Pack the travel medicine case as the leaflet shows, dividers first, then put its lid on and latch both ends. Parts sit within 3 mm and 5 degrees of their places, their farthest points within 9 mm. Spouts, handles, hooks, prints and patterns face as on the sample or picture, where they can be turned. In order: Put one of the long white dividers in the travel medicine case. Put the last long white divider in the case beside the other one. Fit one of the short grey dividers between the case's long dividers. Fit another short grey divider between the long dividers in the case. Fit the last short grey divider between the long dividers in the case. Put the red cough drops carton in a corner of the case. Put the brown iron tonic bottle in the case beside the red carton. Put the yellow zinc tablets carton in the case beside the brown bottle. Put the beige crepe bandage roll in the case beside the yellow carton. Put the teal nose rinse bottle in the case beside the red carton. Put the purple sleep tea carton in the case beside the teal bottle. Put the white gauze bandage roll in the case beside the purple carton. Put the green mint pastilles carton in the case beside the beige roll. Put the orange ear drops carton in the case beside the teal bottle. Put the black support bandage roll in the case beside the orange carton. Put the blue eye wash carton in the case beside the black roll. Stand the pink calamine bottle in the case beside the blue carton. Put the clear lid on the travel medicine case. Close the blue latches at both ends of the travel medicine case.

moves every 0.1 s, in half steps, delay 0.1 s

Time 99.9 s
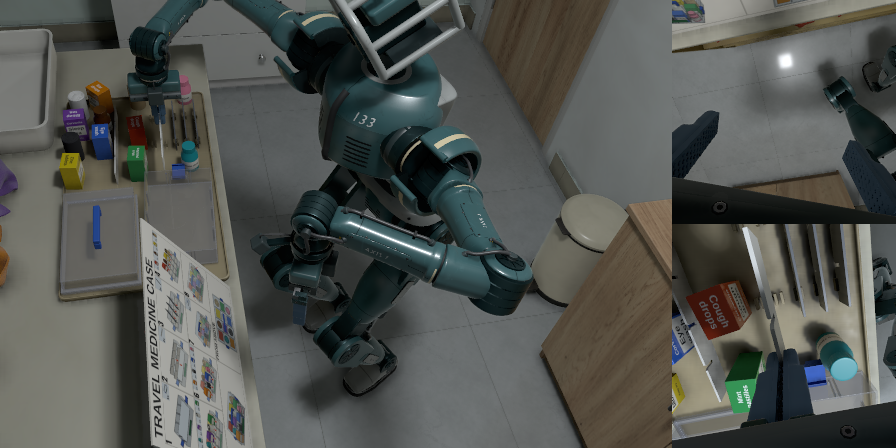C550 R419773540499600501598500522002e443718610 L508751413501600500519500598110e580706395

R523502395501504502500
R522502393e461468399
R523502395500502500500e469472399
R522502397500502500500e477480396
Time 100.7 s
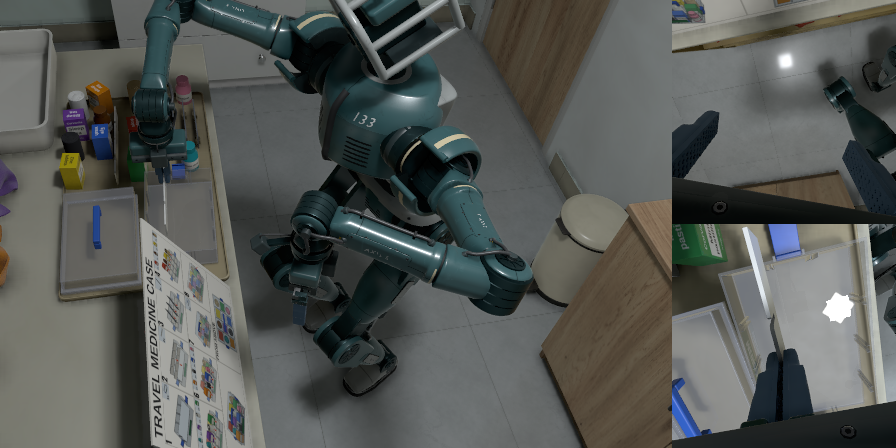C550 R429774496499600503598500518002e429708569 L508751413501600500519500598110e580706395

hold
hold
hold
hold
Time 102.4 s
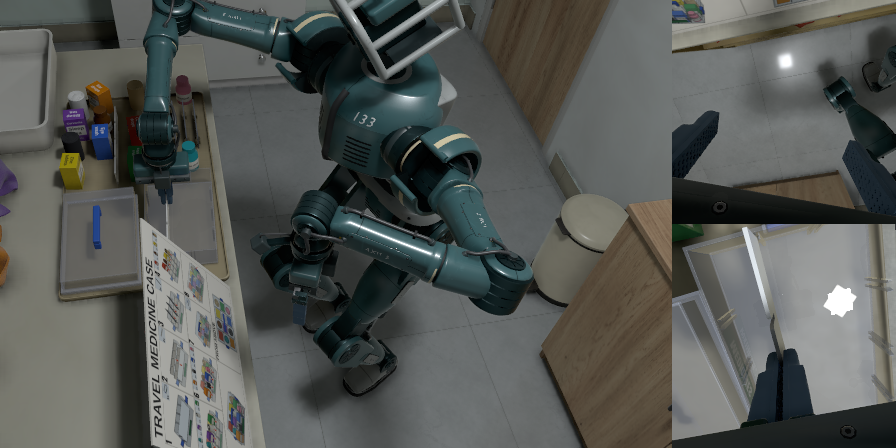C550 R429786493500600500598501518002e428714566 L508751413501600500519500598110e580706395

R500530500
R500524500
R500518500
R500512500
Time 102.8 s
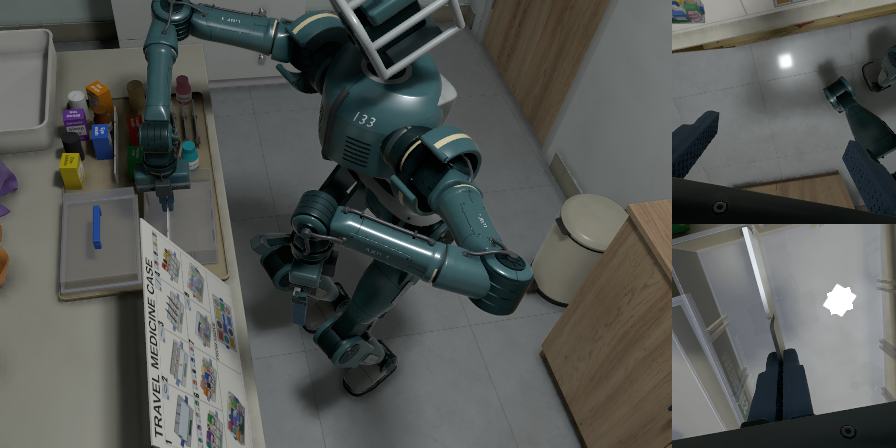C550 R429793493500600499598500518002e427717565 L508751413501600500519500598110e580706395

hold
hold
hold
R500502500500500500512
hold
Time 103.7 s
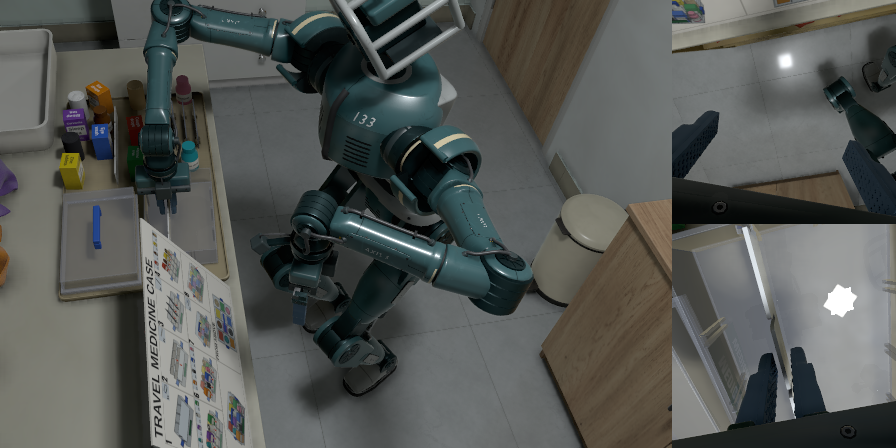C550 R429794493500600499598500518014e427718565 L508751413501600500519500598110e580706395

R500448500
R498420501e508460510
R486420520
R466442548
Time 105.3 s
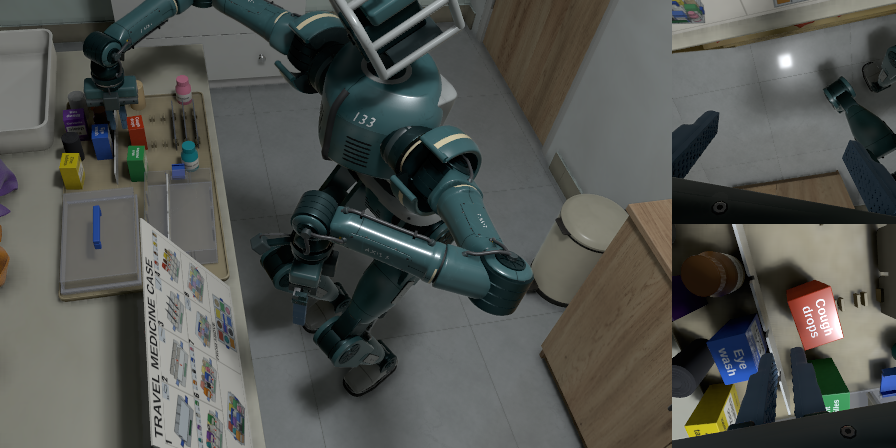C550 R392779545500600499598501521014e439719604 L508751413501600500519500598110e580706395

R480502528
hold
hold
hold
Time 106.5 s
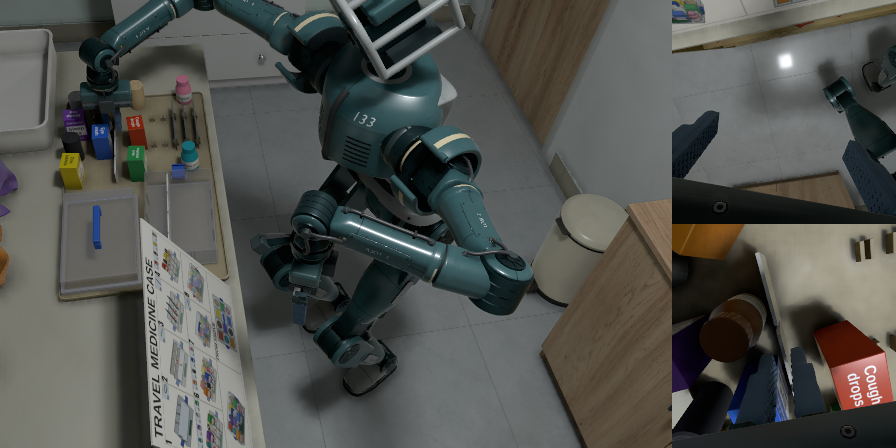C550 R387791552499600500598501521014e439721604 L508751413501600500519500598110e580706395

R500522500
hold
hold
R500498500500498500486
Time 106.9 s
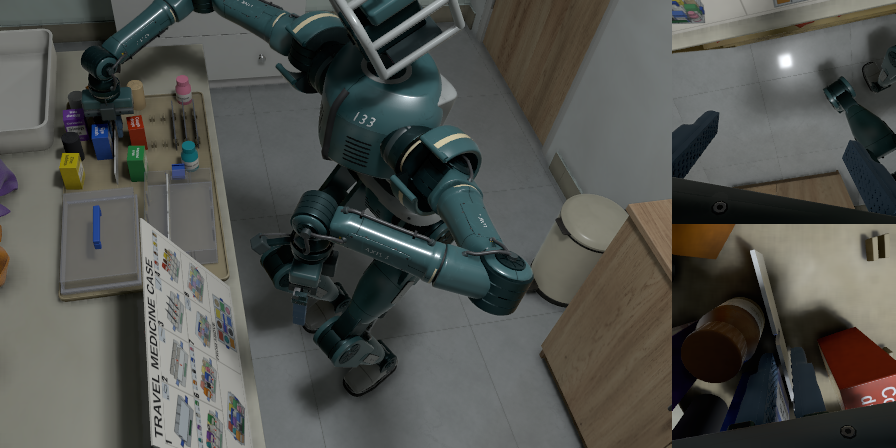C550 R387795552499600500598501521014e439723604 L508751413501600500519500598110e580706395

hold
R500500500500500500500
hold
R500498500
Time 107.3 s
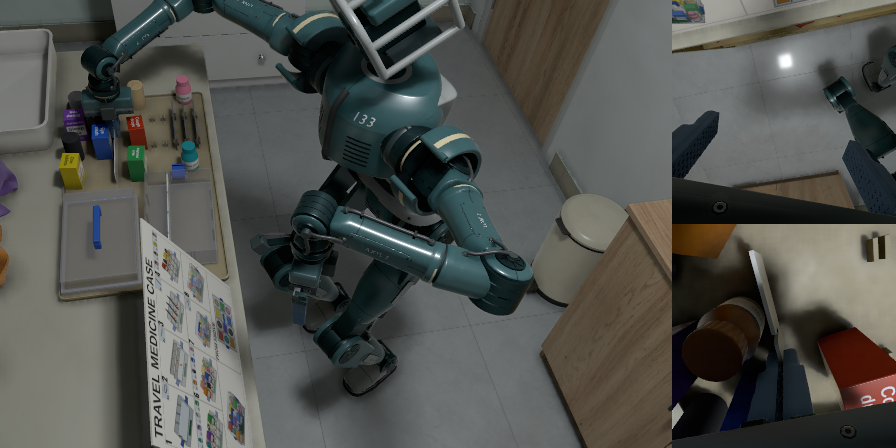C550 R387795552499600500598501521002e439723604 L508751413501600500519500598110e580706395

R500488500
R500472500
R500450500
R500432500
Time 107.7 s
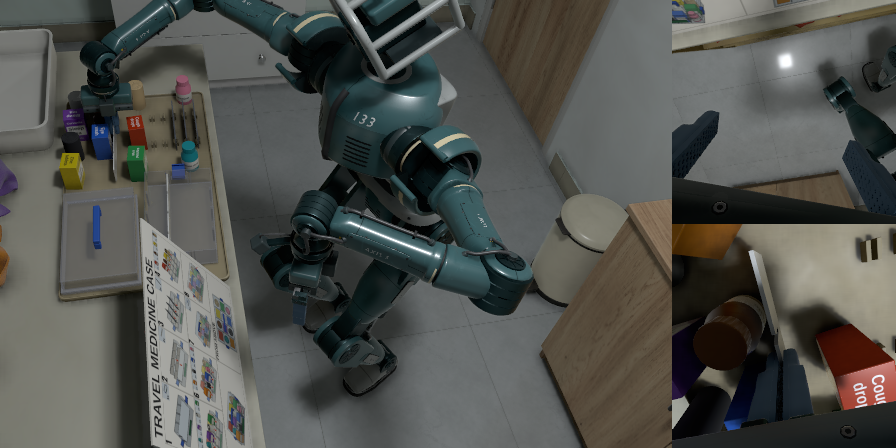C550 R387791552499600500598501521002e439722604 L508751413501600500519500598110e580706395

R500424500
R500426500
R500444500
R500464500
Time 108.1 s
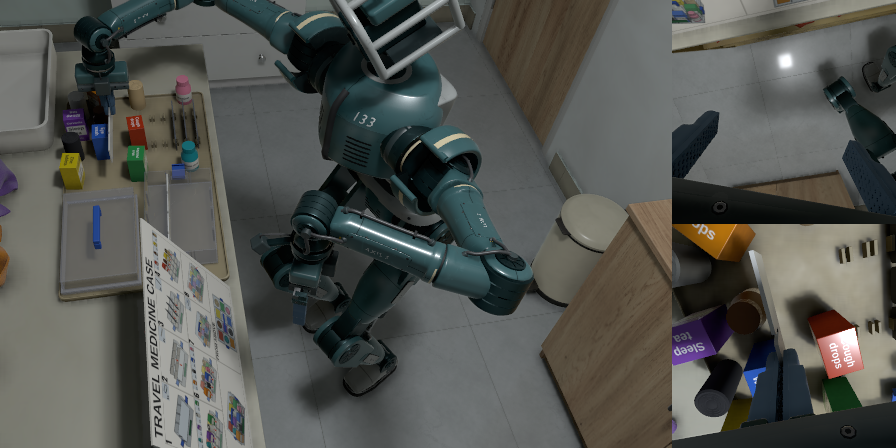C550 R387775552499600499598501521002e440719606 L508751413501600500519500598110e580706395

R500484500
R500494500
hold
hold
R511502488e503492501
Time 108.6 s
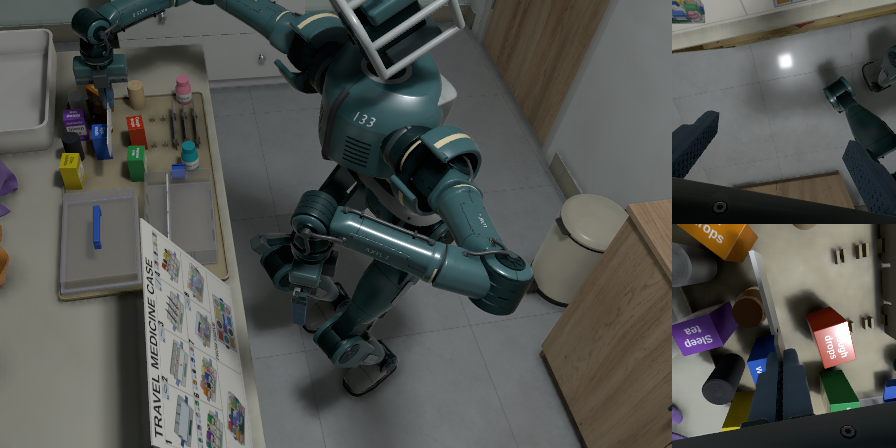C550 R387772552499600500598501521002e440718605 L508751413501600500519500598110e580706395

R527502474
R546500455
R561502439502502499500
R569502430
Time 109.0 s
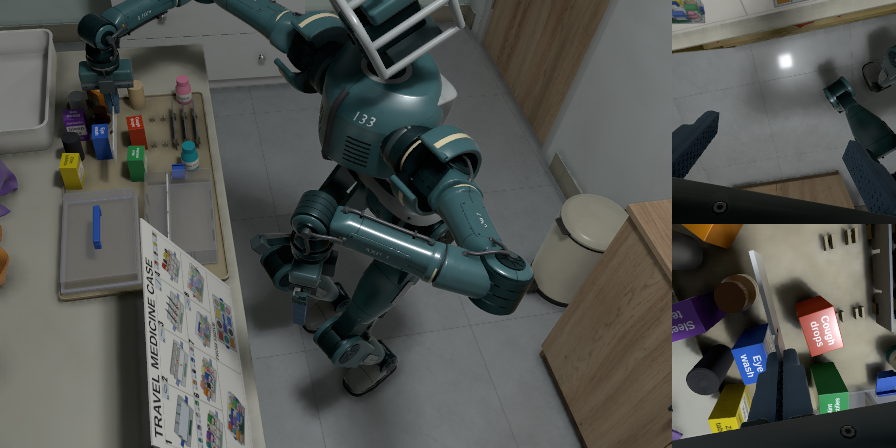C550 R393772547499600500598501521002e440717605 L508751413501600500519500598110e580706395

R572502426
R574502426500502500500e484482467
R576502425e481480458
R574502426502500499500e480478450
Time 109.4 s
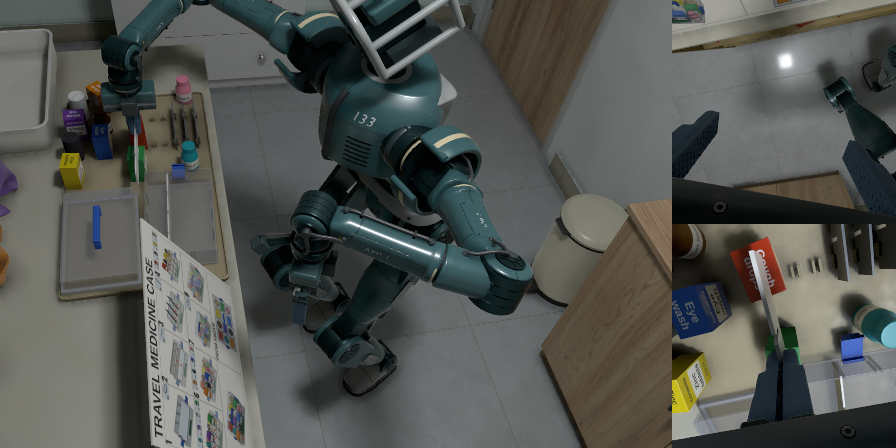C550 R408773531499600501598501520002e437715599 L508751413501600500519500598110e580706395

R574502426
R572500426502502499500
R574502426
R572502426
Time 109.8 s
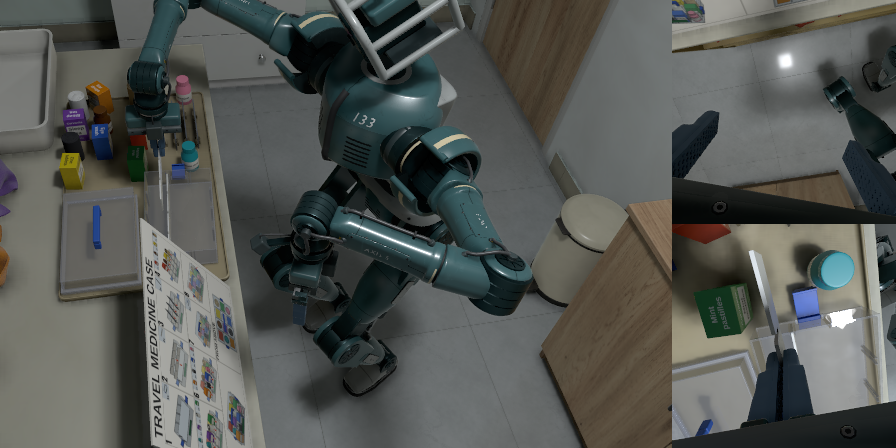C550 R424773514499600503598501519002e433710587 L508751413501600500519500598110e580706395

R564502435500502500500
R548502449
R533502467e499484460
R516500484e500490481
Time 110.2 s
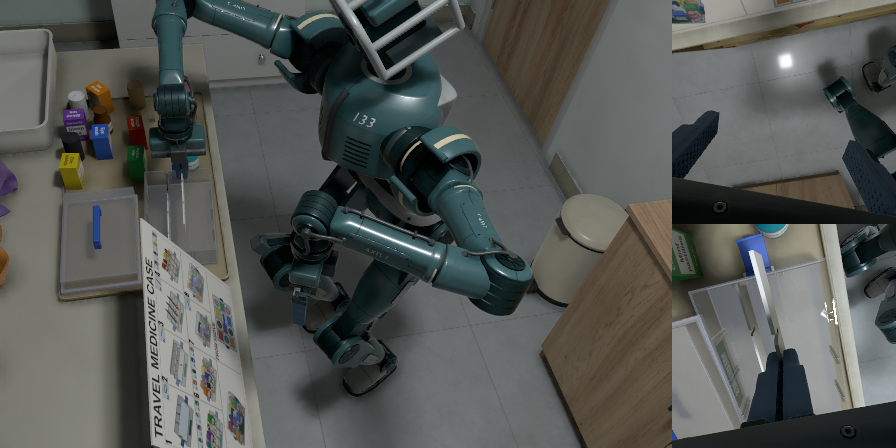C550 R438773500499600503598501518002e430708572 L508751413501600500519500598110e580706395

hold
R500500500
hold
R500504500
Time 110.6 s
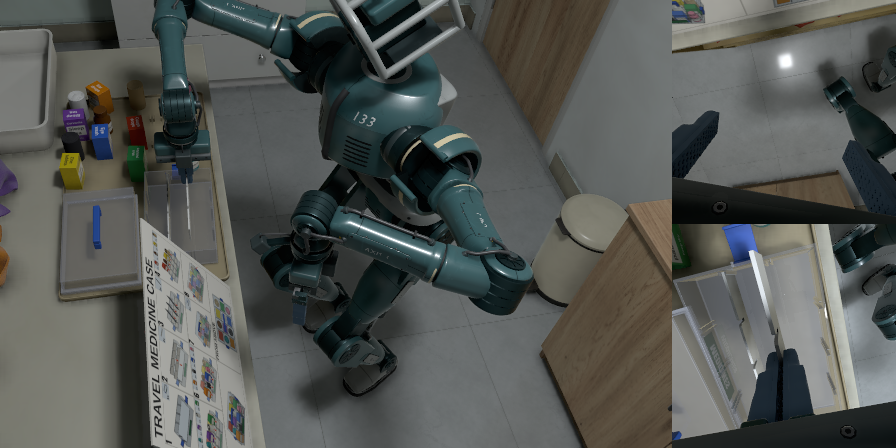C550 R440773498499600503598501518002e430706570 L508751413501600500519500598110e580706395

R498524501
R499544503
R501538502
R500520500
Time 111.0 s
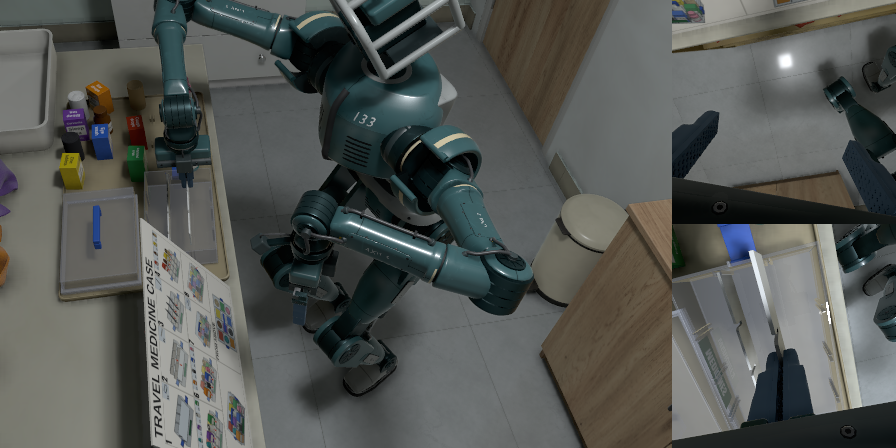C550 R440778499499600503598500518002e429709569 L508751413501600500519500598110e580706395

R499512496
R501512496
R501512497497500499500
R500514500496500499500
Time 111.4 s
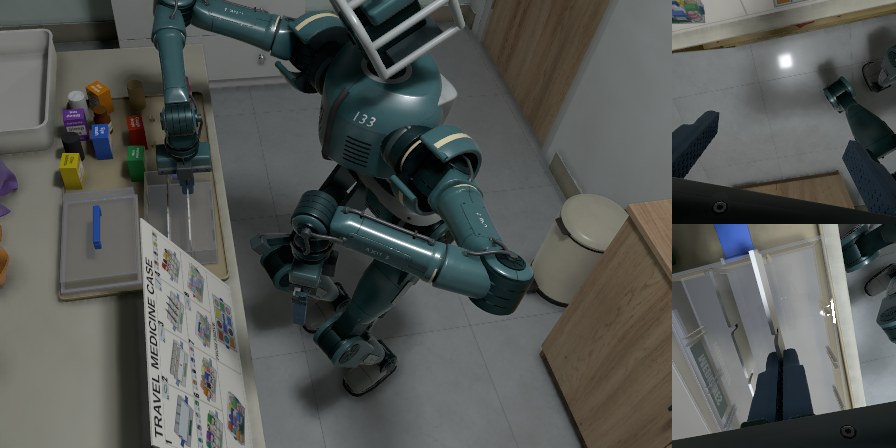C550 R440782498499600503598501518002e429711568 L508751413501600500519500598110e580706395

R499520503496500499500
R499526503496500499500
R498530501
R500530500
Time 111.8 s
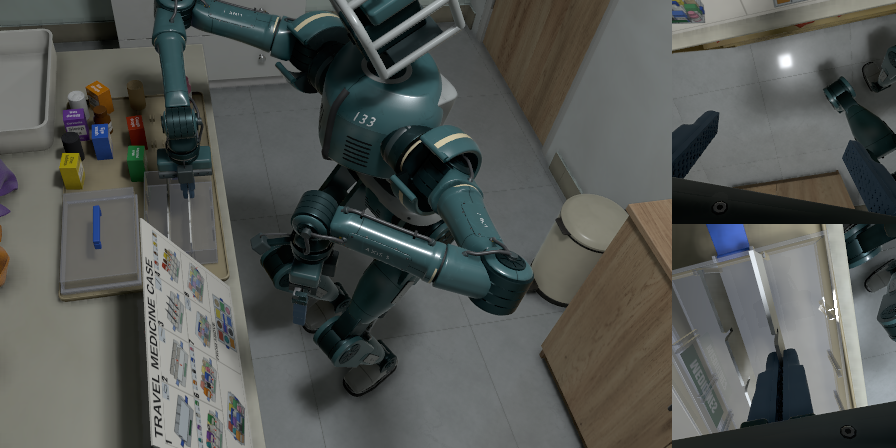C550 R440787498500600500598500518002e428713570 L508751413501600500519500598110e580706395

R500528500
R500524500
R500518500
R500512500
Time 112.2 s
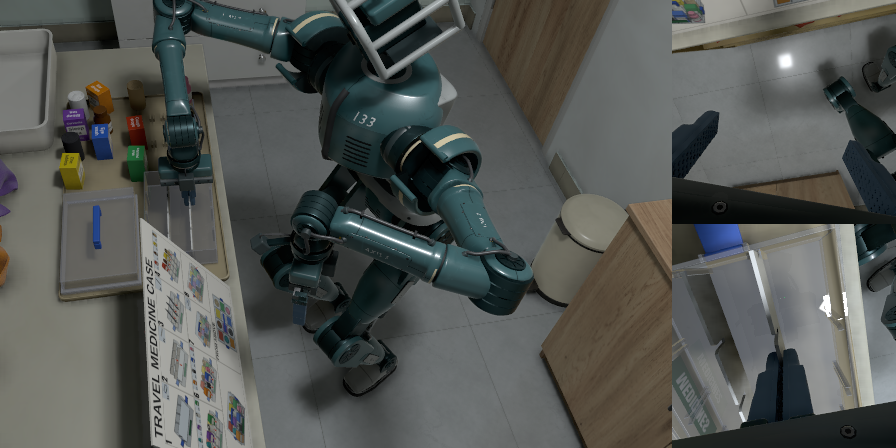C550 R440793498500600499598501518002e428716569 L508751413501600500519500598110e580706395

R500506500
hold
hold
R500502500500500500512
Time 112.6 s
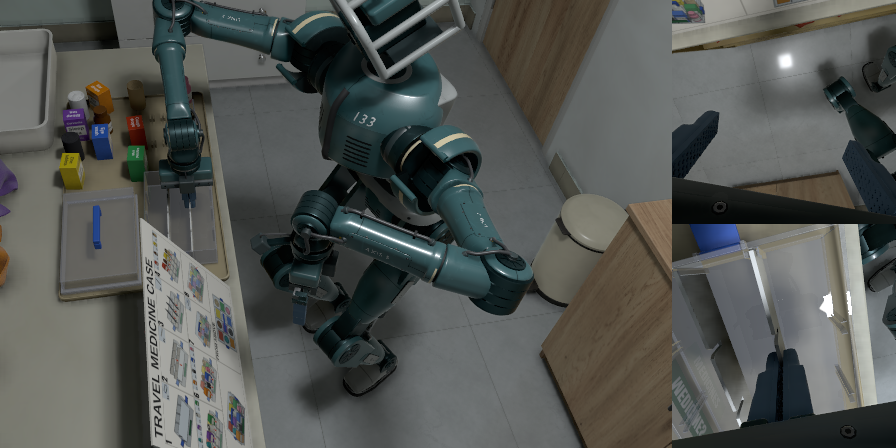C550 R440794498499600500598501518002e428717569 L508751413501600500519500598110e580706395

hold
hold
hold
R500490500
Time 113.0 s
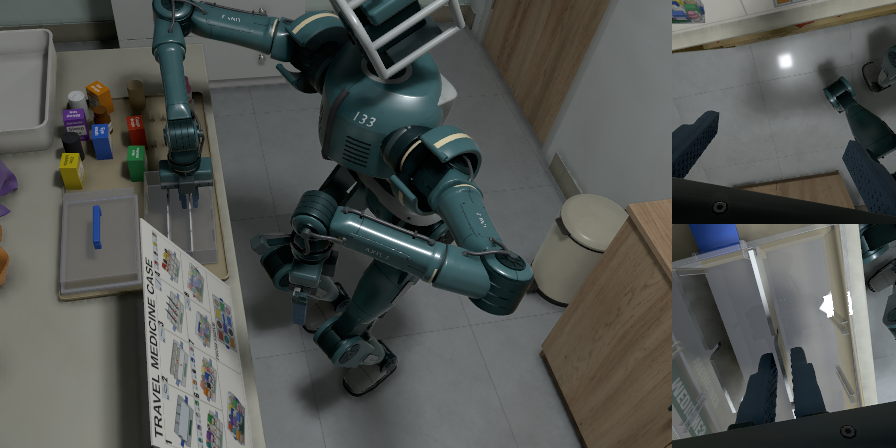C550 R440795498499600500598501518014e428717569 L508751413501600500519500598110e580706395

R500474500e503484503
R500450500e505474509
R499424503e508462518
R493420522
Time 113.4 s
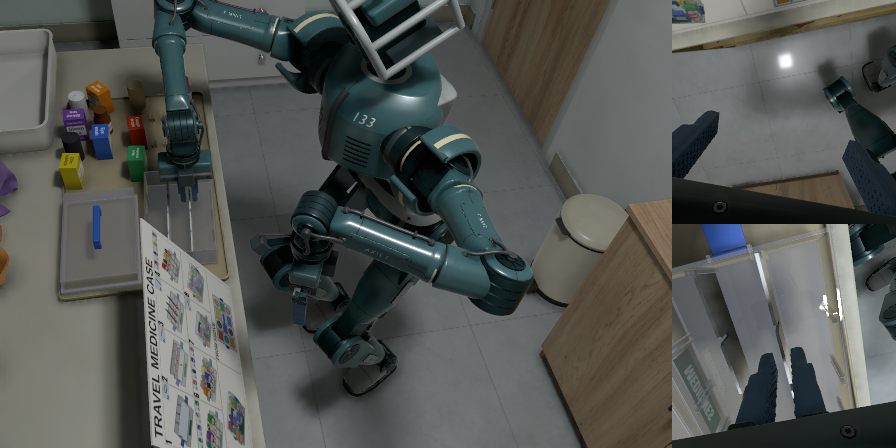C550 R440787498499600499598501518014e428714570 L508751413501600500519500598110e580706395

R484440552500498500500
R475470581
R471494595
R471508599500498500500
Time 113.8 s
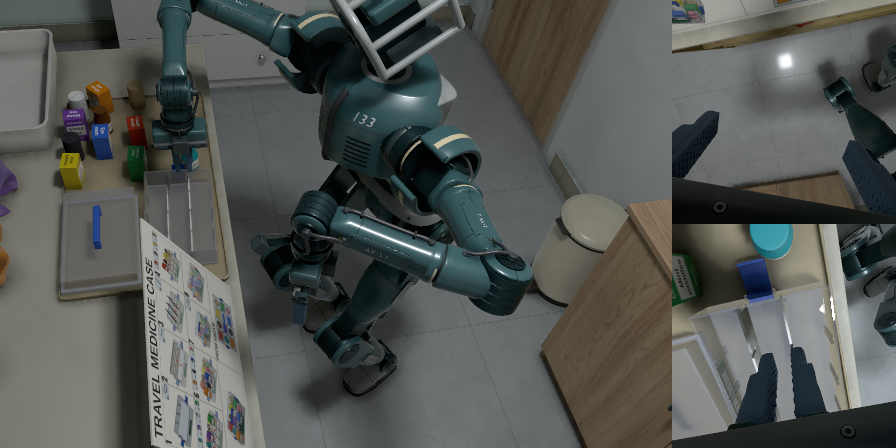C550 R436776511499600499598501519014e431710583 L508751413501600500519500598110e580706395

R469510600
R468510602502498499500
R469510600502498499500
R470510597
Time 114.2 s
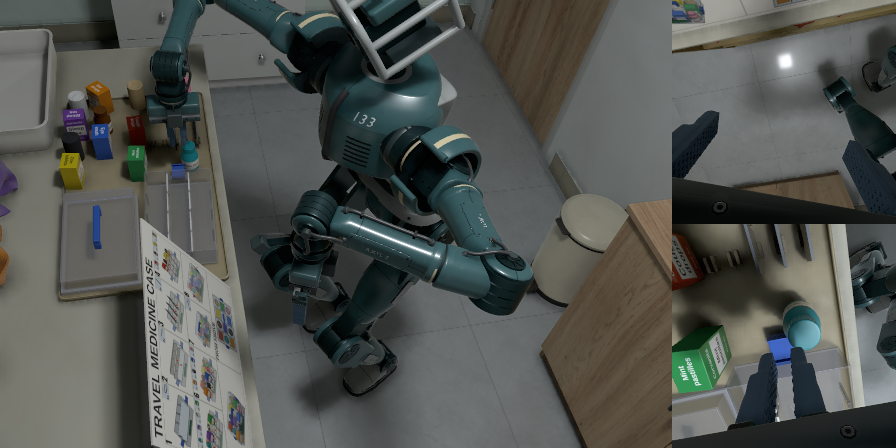C550 R429778533500600499598501521014e440718605 L508751413501600500519500598110e580706395

R471510595502498499500
R475510581
R482506557501498502500
R490504531
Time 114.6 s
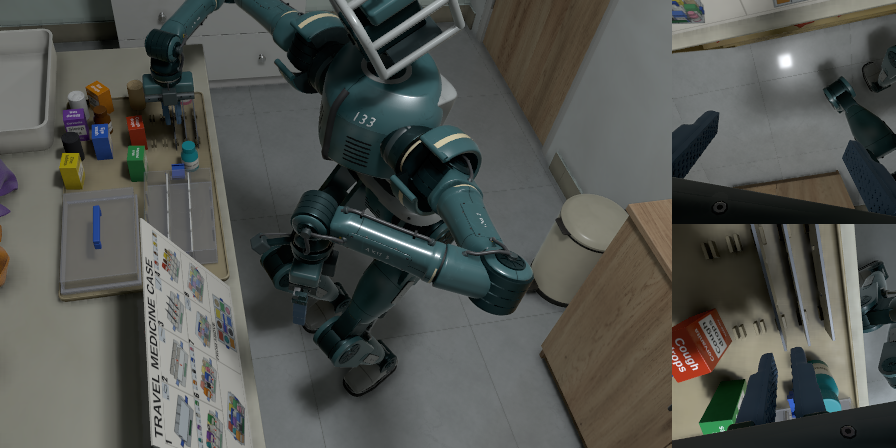C550 R424780552500600499598500522014e453726621 L508751413501600500519500598110e580706395

R496502512
R499500503
hold
hold
R499516498
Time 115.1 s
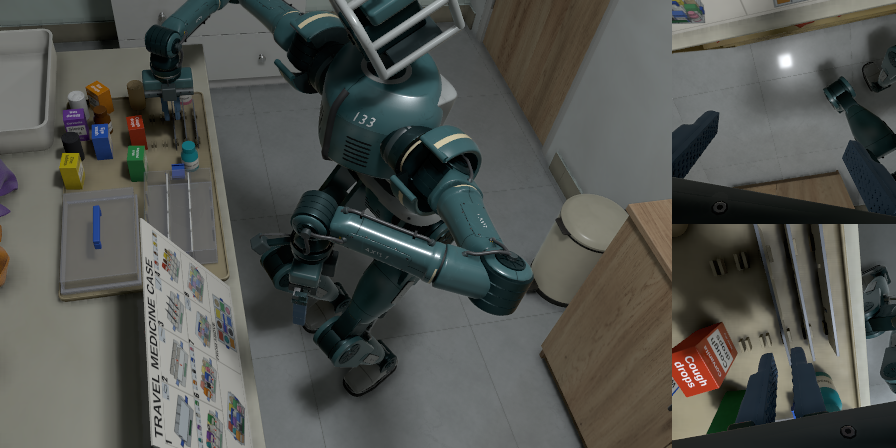C550 R423780555499600499597501522014e456728623 L508751413501600500519500598110e580706395

R499536498
R500550500
R500556500
R500552500
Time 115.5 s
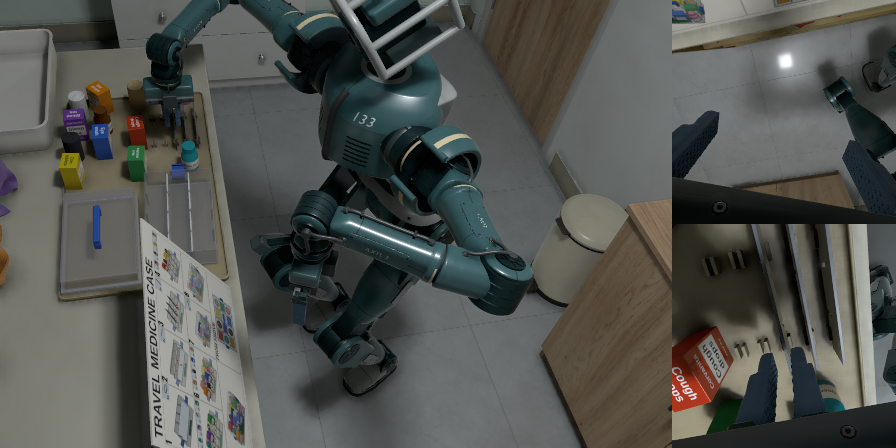C550 R423787555499600499598501522014e455728623 L508751413501600500519500598110e580706395

R500538500
R500520500
hold
hold
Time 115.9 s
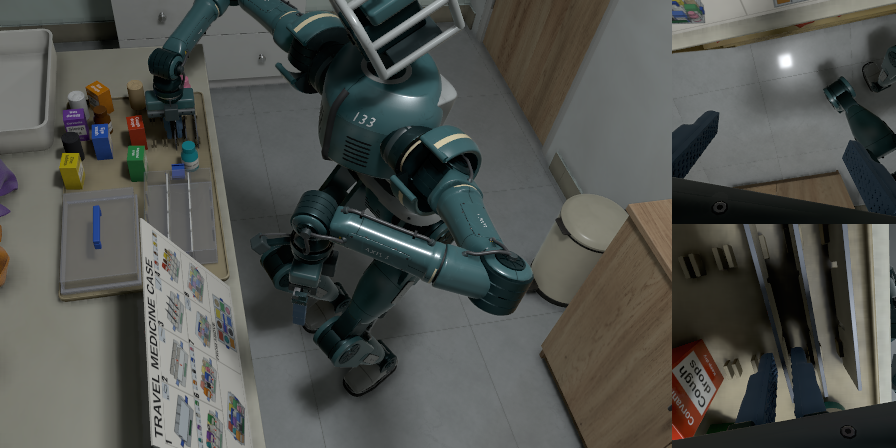C550 R423795555499600499597501522014e454728622 L508751413501600500519500598110e580706395

R500500500500500500486
hold
hold
hold
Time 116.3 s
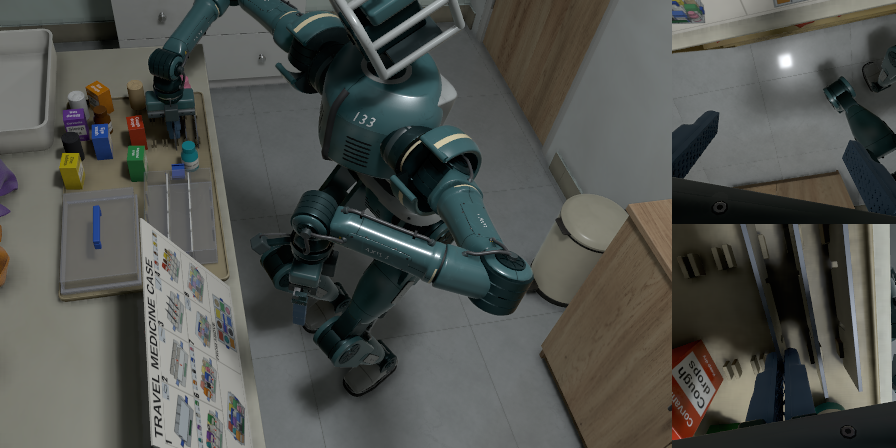C550 R423795555499600499598501522003e454728622 L508751413501600500519500598110e580706395

R500498500
R500488500
R500472500
R500452500
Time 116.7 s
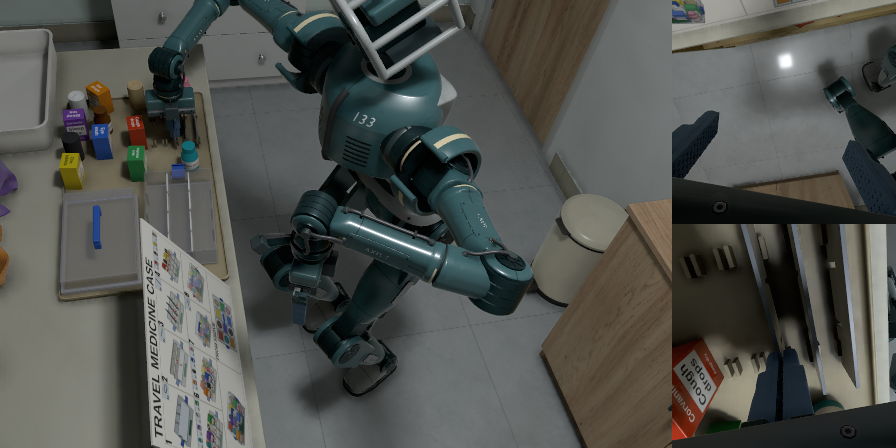C550 R423794555499600499598501522002e455728622 L508751413501600500519500598110e580706395

R500434500
R500428500
R500430500
R500446500
